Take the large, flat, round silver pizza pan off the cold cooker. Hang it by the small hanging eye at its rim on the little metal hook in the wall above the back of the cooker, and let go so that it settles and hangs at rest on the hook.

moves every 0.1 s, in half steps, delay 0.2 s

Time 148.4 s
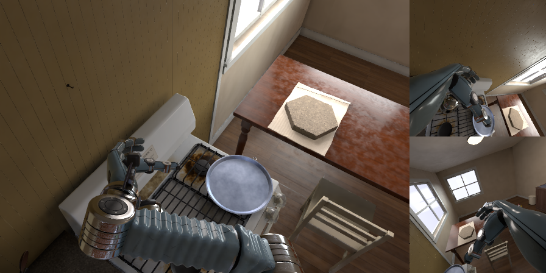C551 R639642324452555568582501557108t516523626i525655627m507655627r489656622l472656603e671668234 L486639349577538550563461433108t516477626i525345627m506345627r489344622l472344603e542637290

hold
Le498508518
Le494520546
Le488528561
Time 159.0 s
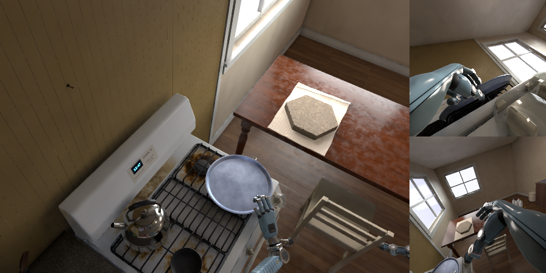C551 R640679324452555568582501557108t516523626i525655627m507655627r489656622l472656603e672714252 L594827417471550581517587453012t519422627i526394626m507393626r489391622l480442563e565805315

Li499509497m500507499r500505500l501498505
Ll502498505
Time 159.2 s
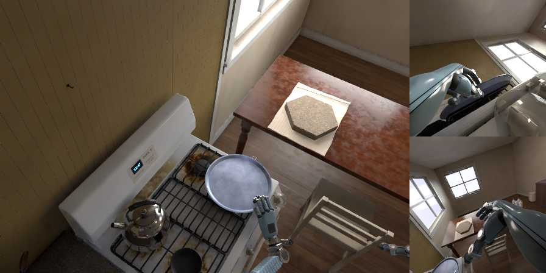C551 R639679324452555568582501557108t516523626i525655627m507655627r489656622l472656603e672714252 L594827417470550582517587453003t519416625i525397625m506396626r489397622l479442566e565805315

Ll501497505
hold
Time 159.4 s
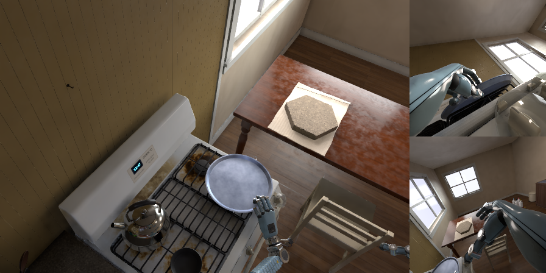C551 R639679324452555568582501557108t516523626i525655627m507655627r489656622l472656603e672714252 L594827417470549582517587454003t519416625i525398625m507397626r489399622l480441569e565805315

hold
hold
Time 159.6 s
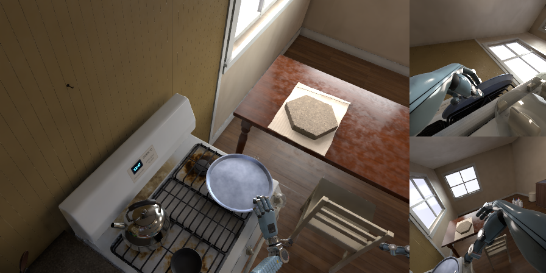C551 R639679324452555568582501557108t516523626i525655627m507655627r489656622l472656603e672714252 L594827417470549582517587454003t519417625i525398624m507397626r489399623l481440571e565805315

hold
L503502503
L505504503
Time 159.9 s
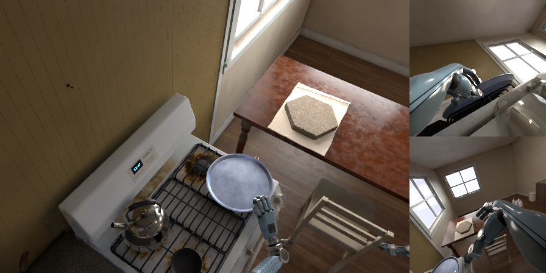C551 R639679324452555568582501557108t516523626i525655627m507655627r489656622l472656603e672714252 L594827417470549582517587454003t519417625i525398624m507397626r489399623l481439572e565805315

hold
hold
